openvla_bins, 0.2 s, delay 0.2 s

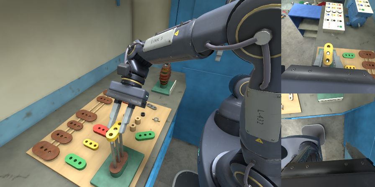R 389 -195 741, -2 83 56, 42 -50 76, 110. L -67 94 416, -31 94 -12, -90 -26 35, 27. Base. Camera 534, 2 -83 -56

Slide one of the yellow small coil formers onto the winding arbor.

128 128 128 128 128 128 255 127 145 139 128 128 128 38 128 128 128
